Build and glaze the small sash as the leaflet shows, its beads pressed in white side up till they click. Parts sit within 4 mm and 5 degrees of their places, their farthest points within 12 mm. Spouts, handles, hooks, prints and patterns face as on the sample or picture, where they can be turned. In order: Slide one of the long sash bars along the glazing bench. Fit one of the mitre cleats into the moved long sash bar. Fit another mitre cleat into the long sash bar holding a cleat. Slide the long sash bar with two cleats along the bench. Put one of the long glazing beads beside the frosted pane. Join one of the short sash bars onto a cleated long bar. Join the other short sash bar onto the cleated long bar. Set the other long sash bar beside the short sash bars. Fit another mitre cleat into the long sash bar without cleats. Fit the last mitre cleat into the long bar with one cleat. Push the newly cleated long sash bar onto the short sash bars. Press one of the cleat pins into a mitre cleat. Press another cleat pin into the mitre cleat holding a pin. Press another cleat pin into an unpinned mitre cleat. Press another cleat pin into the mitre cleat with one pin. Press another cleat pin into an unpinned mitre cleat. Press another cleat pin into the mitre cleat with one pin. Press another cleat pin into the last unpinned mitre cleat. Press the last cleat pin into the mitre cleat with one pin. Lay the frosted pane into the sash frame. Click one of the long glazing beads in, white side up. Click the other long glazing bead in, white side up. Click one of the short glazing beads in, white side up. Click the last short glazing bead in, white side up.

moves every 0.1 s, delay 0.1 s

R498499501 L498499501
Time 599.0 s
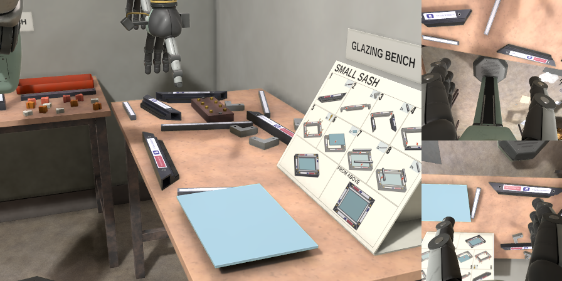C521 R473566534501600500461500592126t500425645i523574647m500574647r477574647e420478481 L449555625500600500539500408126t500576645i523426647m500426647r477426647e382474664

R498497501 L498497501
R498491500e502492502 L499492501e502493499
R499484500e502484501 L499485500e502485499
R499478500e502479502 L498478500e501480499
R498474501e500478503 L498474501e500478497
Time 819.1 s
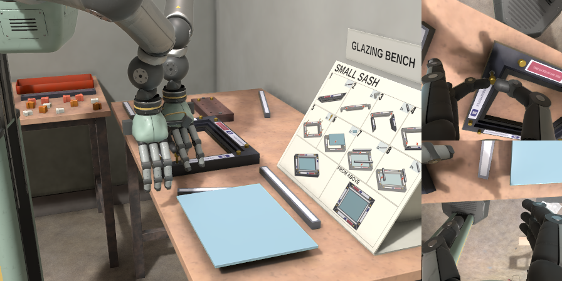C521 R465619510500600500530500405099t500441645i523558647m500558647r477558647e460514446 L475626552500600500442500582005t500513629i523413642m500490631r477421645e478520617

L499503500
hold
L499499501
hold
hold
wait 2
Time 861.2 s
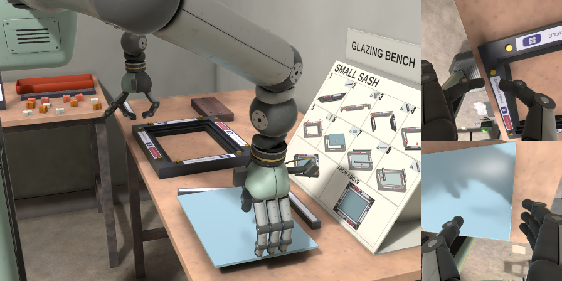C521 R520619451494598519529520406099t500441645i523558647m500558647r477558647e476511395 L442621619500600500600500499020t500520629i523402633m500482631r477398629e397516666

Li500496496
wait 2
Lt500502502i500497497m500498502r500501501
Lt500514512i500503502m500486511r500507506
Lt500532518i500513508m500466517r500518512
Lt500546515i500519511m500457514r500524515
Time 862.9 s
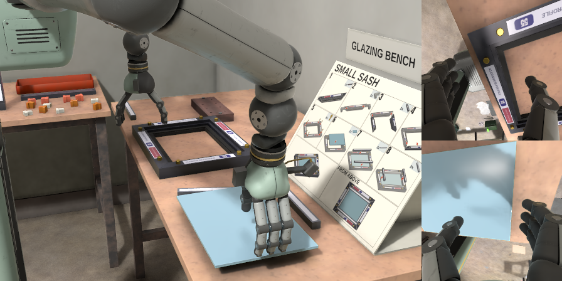C521 R520619452494598519529520406099t500441645i523558647m500558647r477558647e477511395 L446621611501600500600499491114t500567646i523435647m500436647r477436647e405517666

L525499453500515498500i500504500m500503500r500504500e564507479
L524499453500515497500t500501500i500504500m500503500r500503500e560506475
L523499454499514497500t500501500
L524499453499515498500t500499500
L524499454499515498500t500498500m500500499
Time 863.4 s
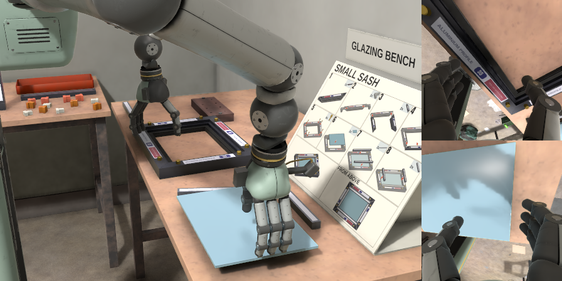C521 R520619451494598519529520406099t500441645i523558647m500558647r477558647e477511395 L460621585505600498593494464103t500562646i523442647m500442647r477441647e437520654

L525499453499515498500t500492500i500504500m500503500r500504500
L525498455499514498500t500499499i500500499m500500499r500501500
L524498455498514498500t500497500i500502500m500502500r500502500e533500463
L523499455498514497500t500502499i500498500m500499500r500498500
L524499455498515497500
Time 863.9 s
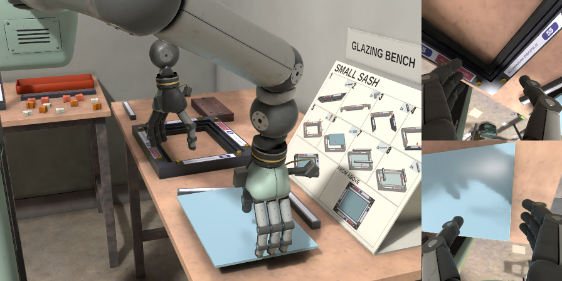C521 R520620451494598519529520406099t500441645i523558647m500558647r477558647e476511395 L474620559508600495579490440097t500558646i523443646m500443646r477443647e460522633

L524499454498515498500
L524498455498514498500
L524498455498515498500
L525499455498515499500
L525499455498514499500
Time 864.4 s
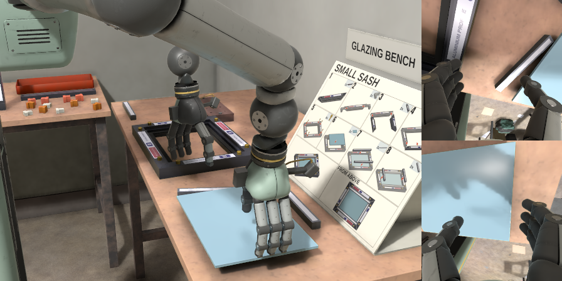C521 R520619451494598519529520406099t500441645i523558647m500558647r477558647e476511395 L490620531508599488556486418099t500559645i523442647m500442647r477442647e474523608

L524498456497514498500
L523498456497514498500
L521498460498513499500
L517498467498511499500
L513499475498508499500
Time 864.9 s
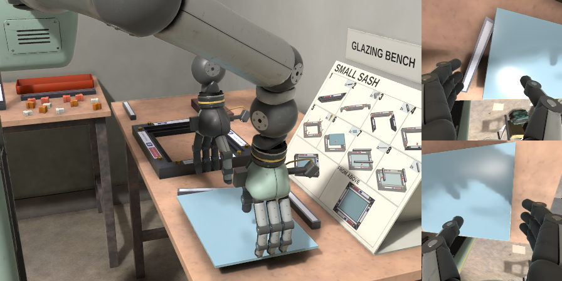C521 R520619451494598519529520406099t500441645i523558647m500558647r477558647e476511395 L501620509506598483536482408099t500559645i523442647m500442647r477442647e478523590

L508499484499505499500
L504499492499503499500
L501499498
hold
L499499501
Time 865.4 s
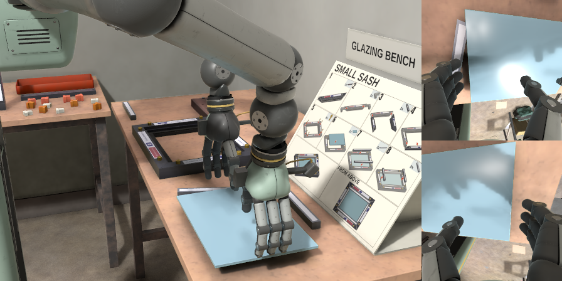C521 R520619451494598519529520406099t500441645i523558647m500558647r477558647e476511395 L505620503506598481529480406099t500559645i523442647m500442647r477442647e479523583

hold
hold
hold
L499499502
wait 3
R500507503500501500500 L497508500
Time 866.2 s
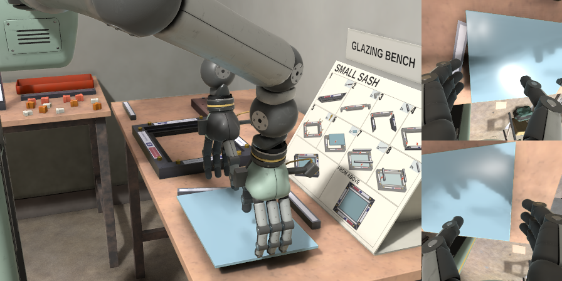C521 R520619451494598519529520406099t500441645i523558647m500558647r477558647e476511395 L505620503506598481529480406099t500559645i523442647m500442647r477442647e479523583

R502516505 L496518500
R502517505500501499500 L497519500499499500500
R501512504500501499500 L498514499
R499506505 L499508498
R498501506 L499502496500500499500
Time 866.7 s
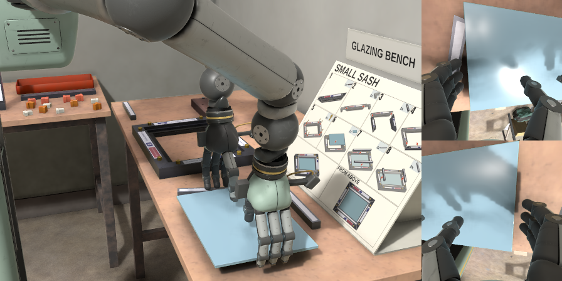C521 R521626453495598519527520406099t500441645i523558647m500558647r477558647e480513398 L504627503506598480530479407099t500559645i523442647m500442647r477442647e478527582

R497498507 L500499495
R497498507 L500499494
R497499508 L501499493
R496499508 L502498493r500501500
R497499507i500498500 L501498494
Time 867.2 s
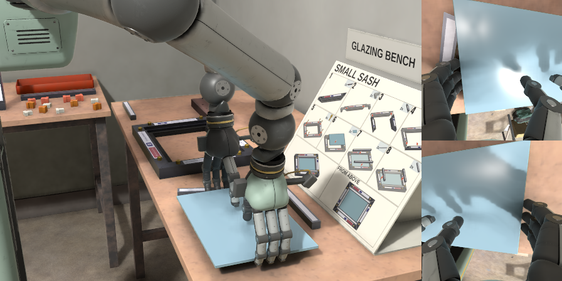C521 R520627456495598519527520406101t500441645i523560647m500560647r477560646e481514399 L505628500507598481530480407102t500559645i523440646m500440646r477440647e478528579

Ri500496500m500496500r500496501 Li500504501m500504501r500505500
Ri500494501m500494501r500494502 Li500506501m500506501
Ri500493501m500493501r500493502 Li500507501m500507501r500508501
Ri500492501m500492501r500492501 L499498496i500508501m500508501
R497497507501500500500i500491501m500491501r500491501 L500497494m500509501r500509501
R496494509i500491501m500491501r500490501 L500494491i500509502m500509502r500510502
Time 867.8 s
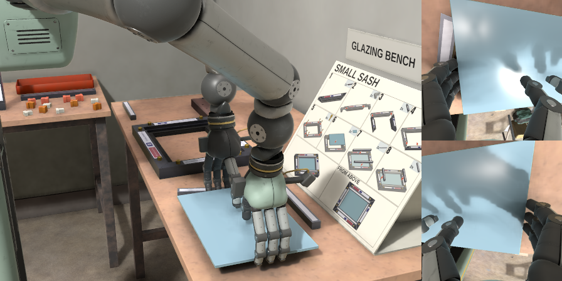C521 R520627457495598518527519405104t500441645i523562646m500562646r477562646e482514399 L506628499507598482530481406104t500560645i523438646m500438646r477437645e478528577

R497487509i500490502m500490502 L500486491m500510502r500511502
R497480510i500488502m500488502r500488502 L499479494i500511502m500512502r500513502
R494479517i500487502m500486502r500486502 L496478503i500513502m500514502r500515502
R492482528i500485502m500485502r500485502 L493481513i500514502m500515502r500516502
R490489541i500484502m500484502r500484502 L491488525i500515501m500516502r500517502
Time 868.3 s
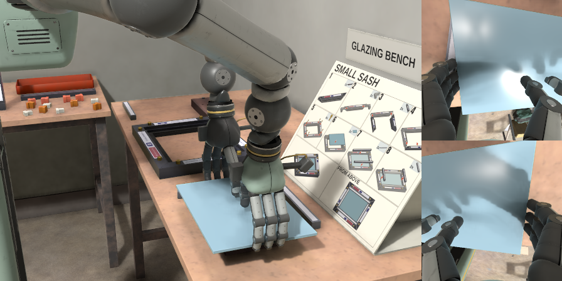C521 R519620460496598518526518405105t500441645i523563645m500563645r477563645e481512398 L505621502507598482530481406105t500560645i523437646m500437645r477436645e479524579

R488495549i500484502m500483502r500483502e524498521 L489494534i500516502r500518503
R486498554i500483502r500482502e529500528 L488497539497499500500i500516502m500517503r500518503
R486498554502499500500i500483502m500482503r500482503e529501531 L487498538i500516502m500517502r500518502
R484499555i500483502m500482503r500482503 L487498537i500516502m500517502r500519502
R485498554503499500500i500483502r500482502 L488497536i500516502m500517502
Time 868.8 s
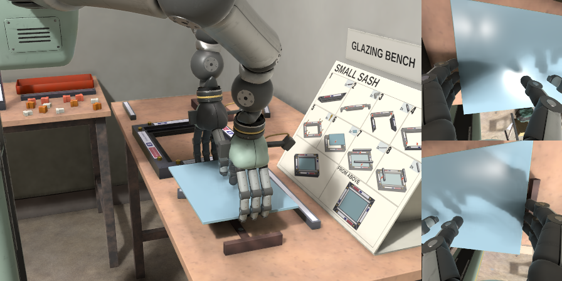C521 R514618483496598517527517405103t500440645i523560646m500561646r477561646e492511409 L498620525506598482531481407103t500560645i523439646m500439646r477439646e476522602

R485498556i500483502m500482502r500481502 L488497536i500517502m500518502r500519502
R485498556i500483502 L488497536m500518502r500519502e484493537
R485498557503498501500i500483502m500482502r500481502 L488497537498499499500i500517502m500518502r500520502e481494538
R485498556i500483502m500482502r500481502 L489497536i500518501m500519501e478497537
R485497556r500480502 L489498536e475497537
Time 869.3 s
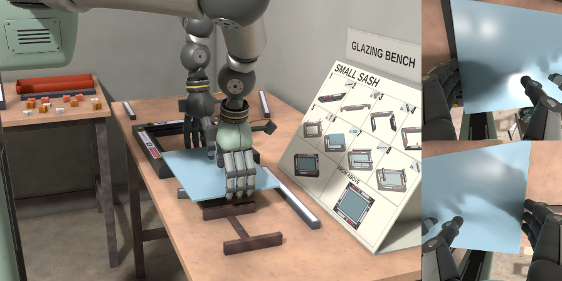C521 R509619507495598517528517406102t500440645i523559646m500559647r477560646e505514428 L491620550507598483532482407102t500560645i523440646m500440646r477440647e467519624

R485497557m500482501 L489497536r500520501e473494536
R484498557503499500500i500483501m500481501 L489497536497500499500i500517501
R484498557r500480501 L490497536
R484497557e507505551 L490498535497500499500i500517502m500518502
R485497557r500480501e504504551 L490498535
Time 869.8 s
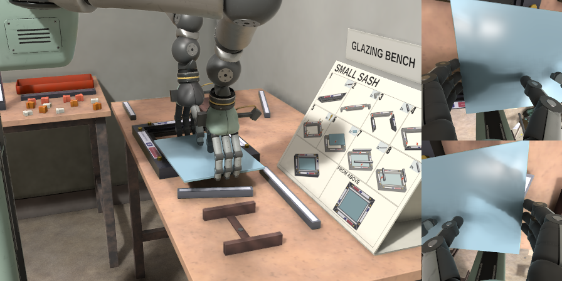C521 R503619532495599516529517406100t500441645i523558647m500558647r477559647e513517452 L484621575506598483532482407100t500560645i523442646m500442646r477442647e451516644

R485497557r500480501e501506550 L490497534497500499500
R483498557504499501500e498508550 L490497535
R483497557e496505548 L490497536497500499500
R484496557r500479501e493505548 L491497535i500518501
R483497558i500485501 L491498535m500518501
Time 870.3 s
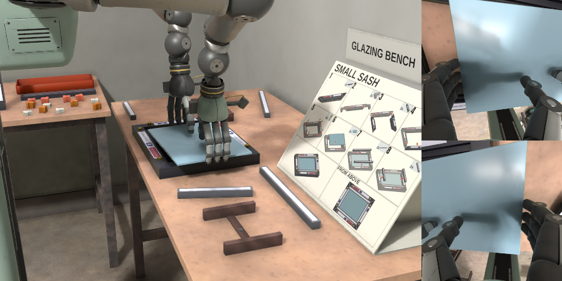C521 R498620557495599516530517406100t500441645i523557647m500558647r477559646e513519477 L477621600506598483534482408100t500560645i523441646m500442647r477443647e431514658

R483497556 L492497534497500498500
R484497550504499501500i500486501 L493497528i500519501
R486496544 L495497522r500517500
R488496534r500478501 L497497513
R490496525i500487501 L500497503r500516501
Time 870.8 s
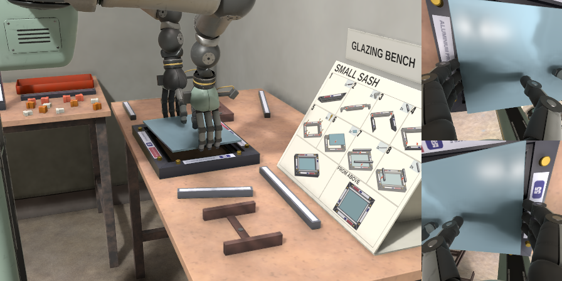C521 R493620579495599516531517406100t500441645i523557647m500558647r477559646e507521499 L471622621507598482534481408100t500559645i523441646m500442647r477443647e412513665

R492496517 L502497496
hold
R493497511
Rr500477501 Lm500517501r500515501
R492496510i500488502 L505497489i500519501
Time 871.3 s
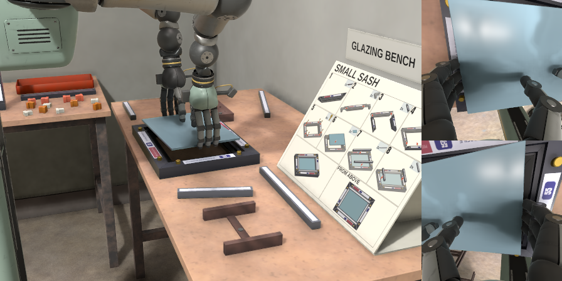C521 R493620582495599516531517407100t500441645i523557647m500558647r477559646e505521503 L471622624507598483535481408100t500559645i523441646m500442647r477443646e409513665

R490498507 L510497490
R488500505503499501500i500488501 L514497490498502499500i500520501
R489502506i500488501 L512499489
R492504509 L507501489r500515502
R493508510 L504504488497502498500r500516502
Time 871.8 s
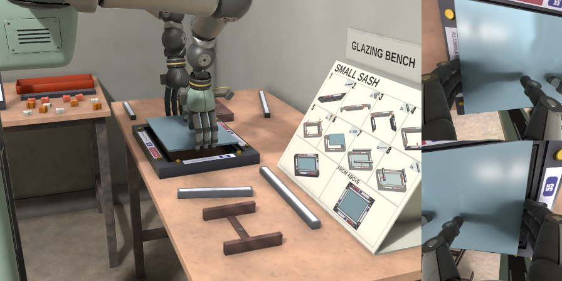C521 R491622580495599516532517407100t500441645i523559647m500558647r477558647e506522503 L474622624506598483534482408100t500559645i523443646m500442647r477442646e412513665

R493510510 L503504489e508502498
R494506510 L503502489i500518502e508500498
Ri500486501
Lm500517501
L504497488
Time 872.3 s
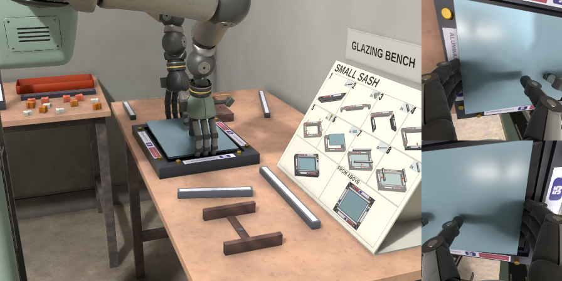C521 R491626581495599516532517407100t500441645i523559647m500558647r477557647e505525503 L474625624506598483533482407100t500559645i523442647m500442647r477442647e413513664

Li500518501
L503497488
R493496509r500479501 L502497487
R493500508i500486501 L502499487
R493503508i500486500m500483501r500480501 L502501488r500517501
R495502509 L503500489i500517501
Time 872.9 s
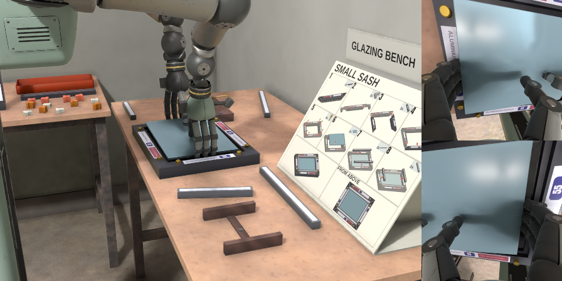C521 R491628580495599516532517407100t500441645i523558647m500558647r477557647e505525503 L473625624506598483533482407100t500559645i523442647m500442647r477442647e413513664

R497499510 L505499490
R496497510 Lm500516501
R494497510 L503499489
Rr500481501 Lr500516501
Rm500484501
Ri500487501 Li500516501
Rr500482501
R494497509t500499500i500488502m500486501r500483501 L503498489497501499500t500502500i500514501m500514501r500514501
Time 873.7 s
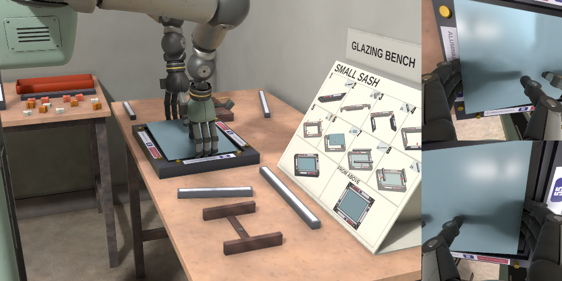C521 R491629580495599516532516407099t500441645i523558646m500557647r477557647e504526503 L473625624506598483533482407099t500559645i523443647m500443647r477442647e413513664

Rt500495500i500492502m500490502r500487502 L503499488499501499500t500505500i500510502m500510502r500510502
Rt500492500i500495503m500494503r500491503 L504500487501501500500t500508500i500506503m500506503r500506503
Rt500490500i500500504m500495503r500492504 L504501487502501500500t500509500i500505503m500502503r500500503
R495497507i500499503m500497503r500494504 L503501489502500501500t500511500i500499504m500497504r500501504
Ri500499503m500498503r500496504 L502502491503500501500t500507501m500499504r500498504
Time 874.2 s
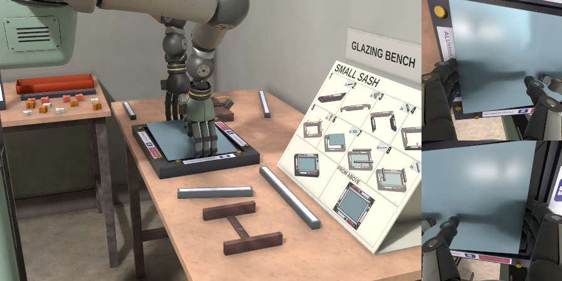C521 R490628581495598516532517407113t500432645i523564648m500563647r477562648e504526503 L474626622505599488533487406115t500568645i523436647m500435647r477435647e417513663

Ri500499501m500498502r500496502 L502502492503500501500i500500503m500500503r500499503
R497498503i500498501r500496502 L501502493503500501500t500503500i500500502m500501502r500501502
R498497502i500498500m500497501r500496501 L501501494504500501500i500501501m500501501r500502501
R498492502 Li500502500m500502500r500502500
R499486500i500499499m500498500r500497500 L501499497i500501500m500502500r500501500
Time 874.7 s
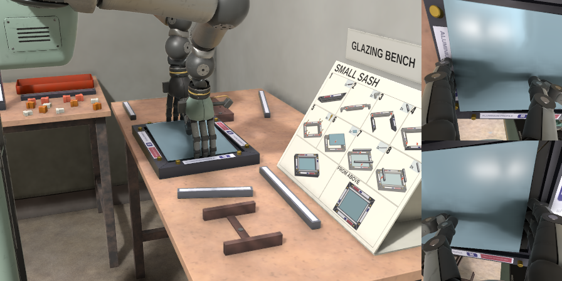C521 R490627582494598517532518407118t500431645i523567648m500566648r477565649e504526504 L475627620502600496533496406126t500574646i523428649m500428649r477427649e424514661

R500480497m500498500r500497500 L501498496500500499500t500502499m500501499r500502500
R501477492m500499499r500498499 L501498494i500501500
R505479483i500500499m500500499r500499499 L502499491r500502500
R509485475i500502500m500503499r500504499 L502501489t500499500i500499499m500499499r500499499
R510489473i500503499m500504499r500505499 L503504487t500499500i500497498m500498499r500498498
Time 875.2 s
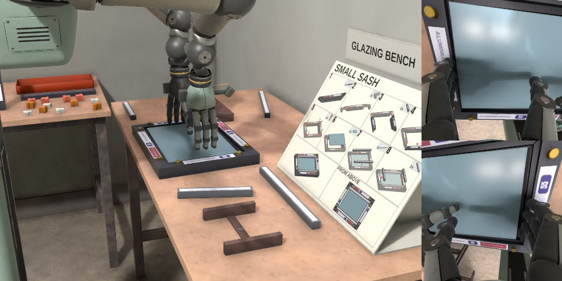C521 R491618577494598519532519407118t500430645i523566647m500565648r477563648e507520498 L476627618502600496533496406126t500576645i523429648m500429648r477429648e426514660

R508494475r500505499 L504506487m500498499r500498499
R506497480 L503505489m500499500r500499500
R504499485 L503504490t500501500
R502499490 L503501490
R502499494 L502501489r500503501
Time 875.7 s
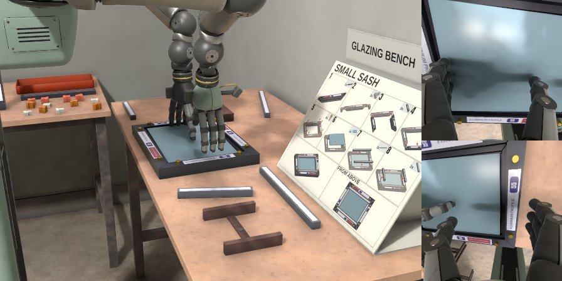C521 R495616566494598519532520407121t500430645i523569647m500568647r477569647e511518487 L478629612502600497533497406126t500576645i523424646m500424646r477423646e431516658

R501499497 L502501489r500503501
L502499491
L501498494
hold
hold
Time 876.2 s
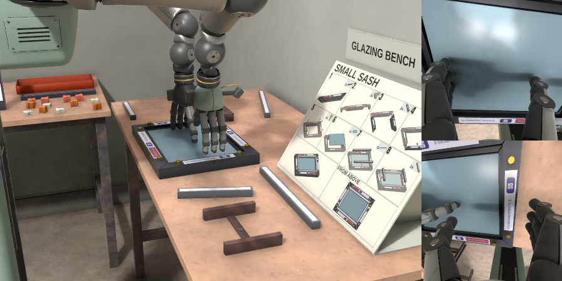C521 R496615566494598519532520407121t500429645i523569647m500568647r477569647e512518485 L479630608502600496533496406126t500576645i523425646m500426647r477426647e434517656

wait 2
L500499499
R499499498 L500499498
hold
L500499498
hold
R499500498
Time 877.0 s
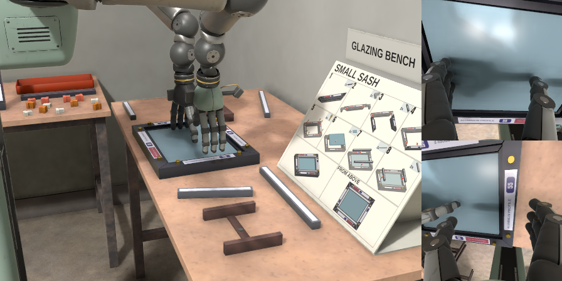C521 R495615565494598519532520407121t500429645i523569647m500568647r477569647e512518485 L479629608502600496533496406126t500576645i523425646m500426647r477426647e435517656

R500500497t500502500i500498500m500499500r500499500 L499498499
R506500492500506500500t500506500i500494500m500496500r500496500 L499493499
R513500484499514499500t500509500i500492500m500492500r500492500 L499486499
R522501474497524499500t500510500i500490500m500490500r500490500 L499481498e500488501
R530502466496531500500t500509500i500490500m500489500r500490500 L499479498t500498500i500503500m500502500r500501500
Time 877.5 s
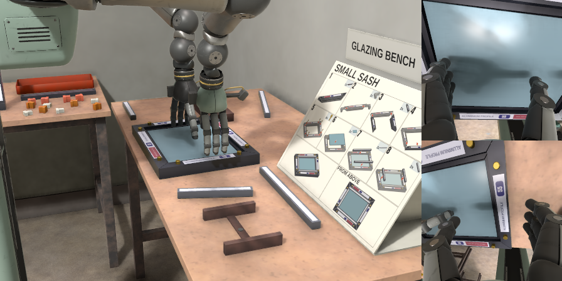C521 R501616559498599517512517402105t500438645i523560647m500561647r477561647e513518479 L479625608503600496533495406126t500576645i523426646m500426647r477426647e434514656

R534502462496535500500i500489500m500489500r500490500 L500482499t500494500i500506500m500505500r500505500
R534502462496536501500t500505500i500489500m500489500r500489500 L499488499t500491500i500509500m500508500r500508500
R534503463496536501500t500506500i500489500m500489500r500489500 L499494500t500490500i500510500m500510500r500510500
R534503463496536502500t500507499i500488500m500489499r500489499 Lt500490500i500510500m500510500r500510500
R534502462496535502500t500508499i500488500m500489499r500489499 L499499499t500492500i500510500m500510500r500510500
